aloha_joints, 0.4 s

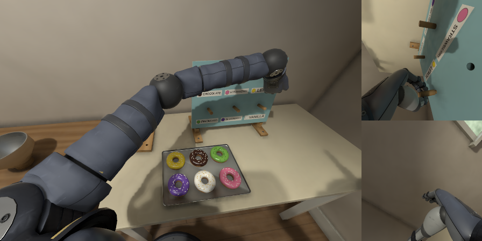R joints 50 68 -4 137 19 -102 138, 472 -429 472, 100 2 -1, 2 -100 -3, 96, tips 15 -12 123, 21 106 124, 4 106 125, -13 107 122, -28 104 102. L joints 97 -1 -83 55 61 -53 -117, 765 -110 302, 98 -22 -1, 9 34 94, 8, tips 14 -31 125, 25 -55 126, 6 -55 125, -10 -43 56, -22 -41 51. Torso joints 595. Head 24 42. Camera 126 33 533, 68 30 -67, 41 -91 0
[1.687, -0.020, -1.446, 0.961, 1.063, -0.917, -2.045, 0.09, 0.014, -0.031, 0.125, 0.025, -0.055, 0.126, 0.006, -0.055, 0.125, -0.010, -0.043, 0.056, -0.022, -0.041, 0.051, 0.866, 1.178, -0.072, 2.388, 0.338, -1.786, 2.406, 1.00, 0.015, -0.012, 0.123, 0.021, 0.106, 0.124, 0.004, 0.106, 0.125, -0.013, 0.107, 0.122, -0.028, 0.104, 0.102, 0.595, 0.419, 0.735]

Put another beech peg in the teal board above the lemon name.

[1.707, -0.020, -1.457, 1.017, 1.046, -0.947, -1.982, 0.24, 0.014, -0.023, 0.125, 0.026, -0.068, 0.126, 0.006, -0.066, 0.125, -0.010, -0.042, 0.058, -0.022, -0.041, 0.052, 0.862, 1.180, -0.068, 2.390, 0.339, -1.785, 2.408, 1.00, 0.015, -0.012, 0.123, 0.021, 0.106, 0.124, 0.004, 0.106, 0.125, -0.013, 0.107, 0.122, -0.028, 0.104, 0.102, 0.595, 0.416, 0.735]
